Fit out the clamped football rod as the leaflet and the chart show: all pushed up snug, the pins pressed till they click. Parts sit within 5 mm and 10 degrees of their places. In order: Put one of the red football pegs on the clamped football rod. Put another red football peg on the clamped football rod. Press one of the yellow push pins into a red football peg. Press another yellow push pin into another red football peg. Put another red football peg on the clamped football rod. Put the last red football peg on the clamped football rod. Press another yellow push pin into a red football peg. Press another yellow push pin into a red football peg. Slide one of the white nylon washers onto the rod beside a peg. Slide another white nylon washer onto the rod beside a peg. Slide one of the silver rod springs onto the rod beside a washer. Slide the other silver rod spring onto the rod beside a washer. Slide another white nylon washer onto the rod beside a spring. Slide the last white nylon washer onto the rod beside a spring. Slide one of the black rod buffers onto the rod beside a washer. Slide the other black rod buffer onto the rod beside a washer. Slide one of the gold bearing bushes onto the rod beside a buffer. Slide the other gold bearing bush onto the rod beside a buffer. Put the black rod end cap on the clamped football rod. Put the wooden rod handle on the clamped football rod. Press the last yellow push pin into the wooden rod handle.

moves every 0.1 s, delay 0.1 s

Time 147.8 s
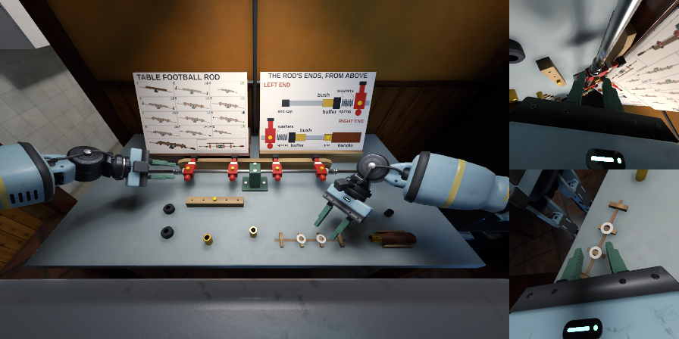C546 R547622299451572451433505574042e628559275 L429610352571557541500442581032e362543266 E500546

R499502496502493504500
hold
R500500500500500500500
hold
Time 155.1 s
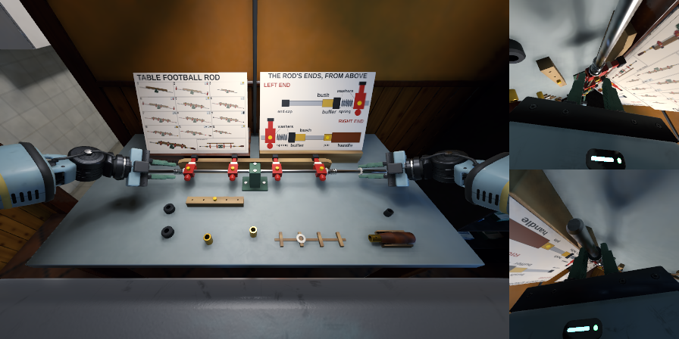C546 R590617356430557542500559419025e636553263 L429610352571557541500441581032e362544267 E500546

R461500500
R470500501
R480500500
R489500500
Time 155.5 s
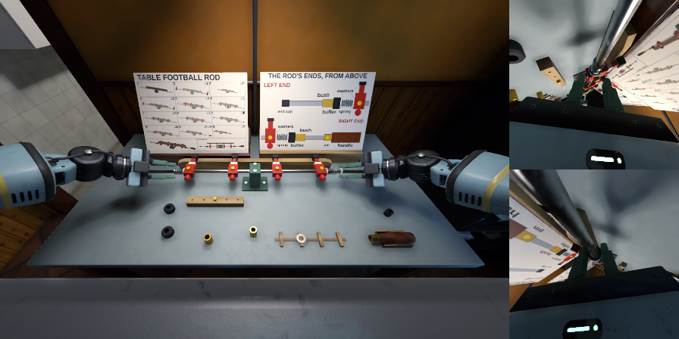C546 R574617356429557542499559419025e635553266 L429610352571557541500442581032e362544267 E500546

R494500501
hold
hold
hold
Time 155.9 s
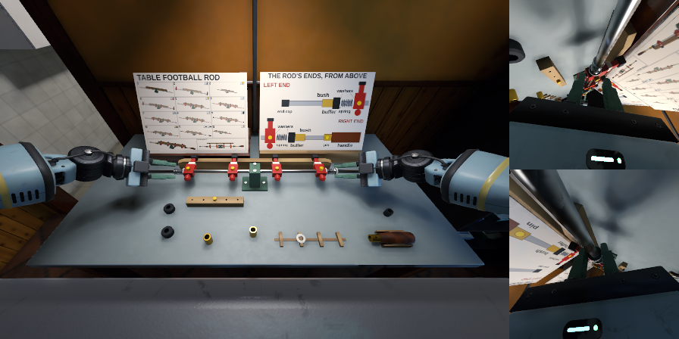C546 R572617356430557542500559419025e634552266 L429610352571557541500441581032e362544267 E500546

R499500500 L504500495503504503500
R500500500500500500513 L511500488507510507500
L521501481511518512500
L530502475515524516500e502495504
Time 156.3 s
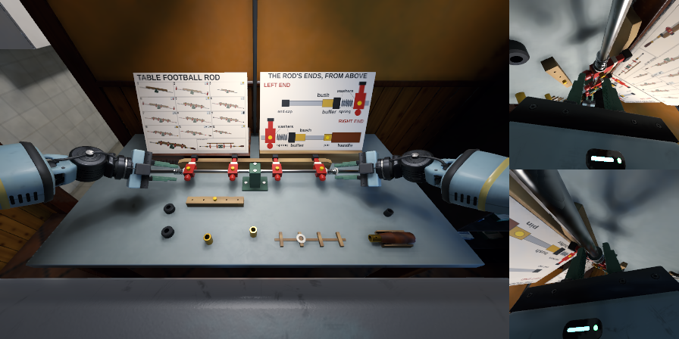C546 R572617356430557542500559419038e634552266 L434610347571560536518435574032e362542267 E500546

L536502472518528516500
L539503472518530515510e507497512
L540502474518531514500e511496517
L540504475517532513500
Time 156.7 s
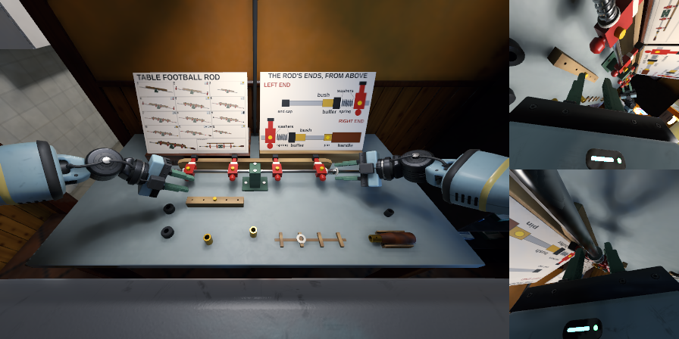C546 R572617356430557542500559419038e634552266 L451611335569569522560428536042e365540272 E500546

L540505475517533511500
L541505476517534509500
R501497497 L542505476516534508500
R503492494 L542505477516535506500
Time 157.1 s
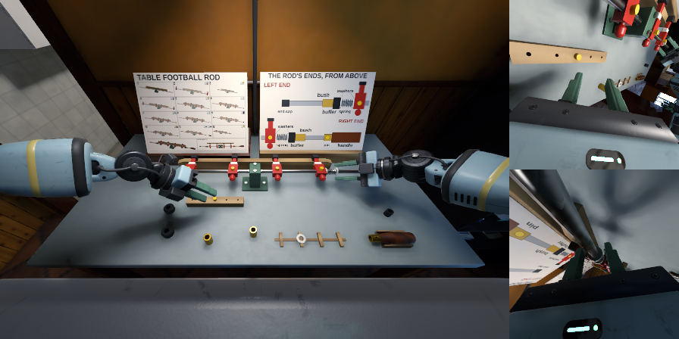C546 R573617355430557542500559419038e635552266 L469613324565575505575436481042e374539283 E500546

R508484489 L542504478516536503500
R512479486 L542505478515536502500e531506528
R522476486500500501500 L542505479515536500500e533507527
R532478486 L542505480514536498500
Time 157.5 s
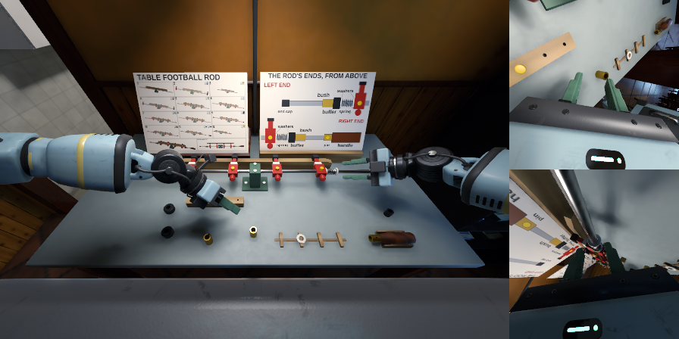C546 R579608350430557543499559419038e639549257 L488615315561578488551449430042e388541295 E500546

R537480488 L543506481514536496500
R536484490 L544506481514536494500
R528489493 L544506482513536493500
R518494496 L544506484513537491500
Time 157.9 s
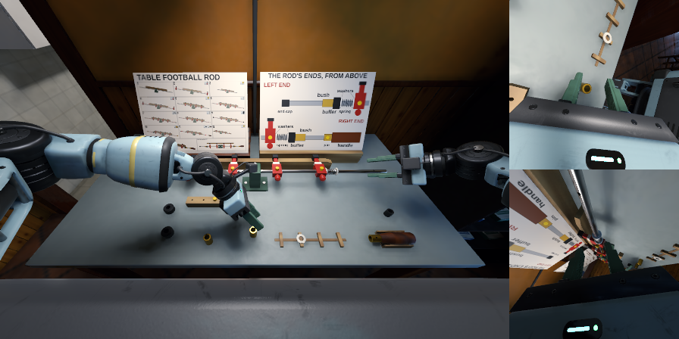C546 R594601346430557542499559419038e642548248 L507618306556578471501465406042e405550305 E500546

R508497498 L544507485512537488500
R502500500 L544507486511536487500
L543508490511534486500e548525505
L541508493510531485500e547523501
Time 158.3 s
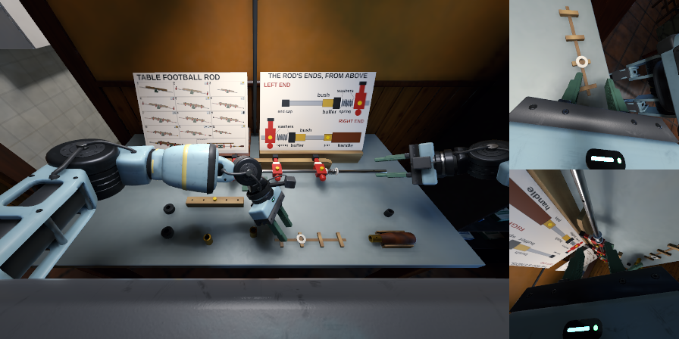C546 R596600345430557542499559419038e642548247 L526621300550574454445486417042e426562308 E500546

L530507497507523488500
L518504499504515492500
L508502500502507496500
hold
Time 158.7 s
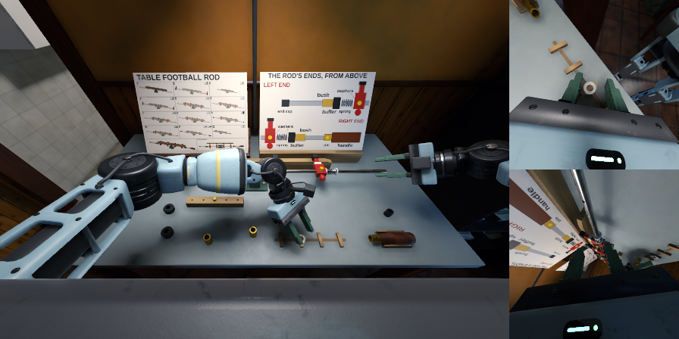C546 R596601345430557542499559419038e642548248 L536623299547571447425500434042e437568307 E500546

hold
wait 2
L499503501
L499507502
L499513502
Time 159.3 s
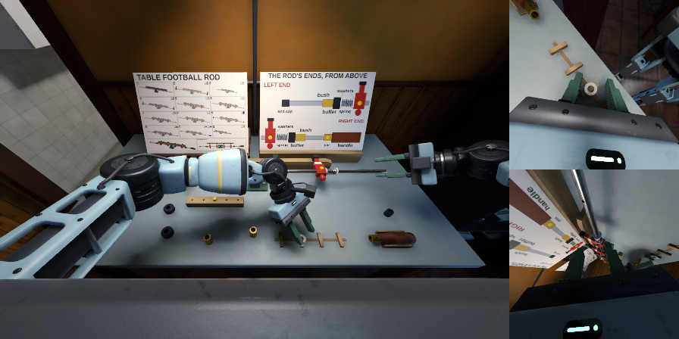C546 R596601345430557542499559419038e642548248 L536624299547571447426500433042e437569307 E500546

L499516501
L499513500
L500508500
L500504501
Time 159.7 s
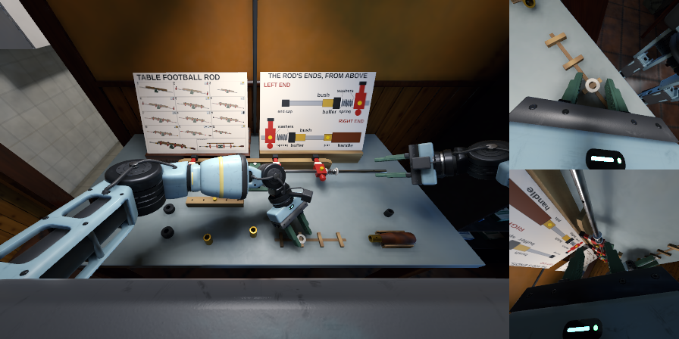C546 R596601345430557542499559419038e642548248 L535629300547571447425500433042e438572306 E500546

L500502500
hold
L500500500500500500460
L500500500500500500460
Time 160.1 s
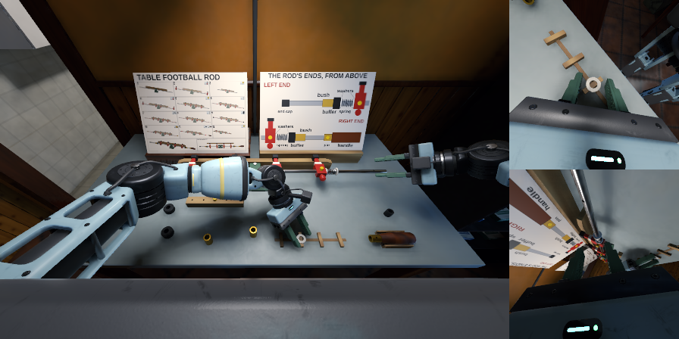C546 R596601345430557542499559419038e642548248 L535630300547571447426500433042e438573306 E500546

L500500500500500500462
hold
hold
hold
L498496501500499500500
